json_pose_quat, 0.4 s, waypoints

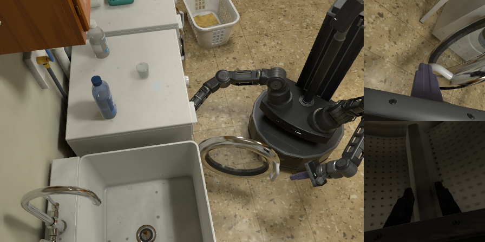R 792 -536 495, 98 -3 20, 21 21 -96, 39. L 561 158 566, 23 -57 -79, -47 -78 42, 0. Camera 1305 113 2002, -40 -34 -85, -60 80 -4
{"right": {"position": [0.792, -0.536, 0.495], "rotation": [0.597, -0.389, 0.497, -0.495], "gripper": 0.039}, "left": {"position": [0.561, 0.158, 0.566], "rotation": [0.266, 0.924, -0.203, 0.184], "gripper": 0.000}}

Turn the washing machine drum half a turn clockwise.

{"right": {"position": [0.774, -0.553, 0.547], "rotation": [0.687, -0.268, 0.476, -0.479]}, "left": {"position": [0.560, 0.159, 0.566], "rotation": [0.264, 0.925, -0.202, 0.181]}}
